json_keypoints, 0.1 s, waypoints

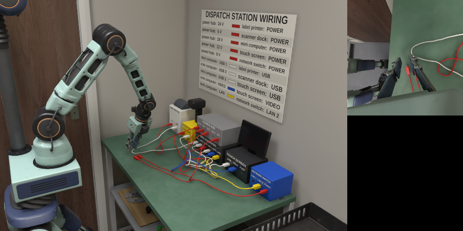R 403 185 60, -13 40 -91, 95 30 -1, 27. Base. Camera -78 -1112 730, 45 82 -35, 88 -48 1
{"arm": {"points": [418.4, 137.3, 168.5, 380.3, 178.0, 59.7, 425.0, 192.1, 59.4]}, "base": [0.0, 0.0, 0.000]}

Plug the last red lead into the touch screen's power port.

{"arm": {"points": [417.7, 130.8, 136.9, 380.7, 172.1, 27.9, 425.5, 185.5, 27.8]}, "base": [0.9, 0.0, 0.000]}
